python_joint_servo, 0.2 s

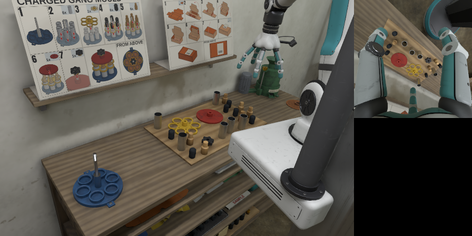R joints 21 9 112 0 60 -111, 492 -165 351, 0 0 -100, 0 100 0, 158, tips 0 -90 147, 85 -28 147, 53 73 147, -53 73 147, -85 -28 147. Torso joints 816. Base. Camera -305 629 723, 76 -40 -52, -42 -90 7
arm.servo_j([0.367, 0.157, 1.947, -0.001, 1.039, -1.937])
arm.gripper.move(0.158)
arm.move_thumb(0.000, -0.090, 0.147)
arm.move_index(0.085, -0.028, 0.147)
arm.move_middle(0.053, 0.073, 0.147)
arm.move_ring(-0.053, 0.073, 0.147)
arm.move_little(-0.085, -0.028, 0.147)
torso.move(0.816)
base.move(0.000, 0.000, 0.000)

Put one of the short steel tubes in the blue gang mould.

arm.servo_j([0.367, 0.154, 1.945, -0.001, 1.043, -1.937])
torso.move(0.791)
